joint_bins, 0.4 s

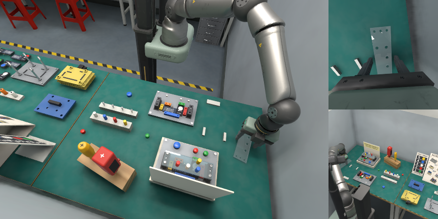R joints 35 63 -30 63 30 61 39, 471 -512 847, -1 0 -100, 97 -24 0, 62. Torso joints 521. Base. Camera 184 -849 1440, -11 55 -83, 97 26 4

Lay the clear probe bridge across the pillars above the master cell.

128 132 129 128 129 124 128 144 128 128 128 128
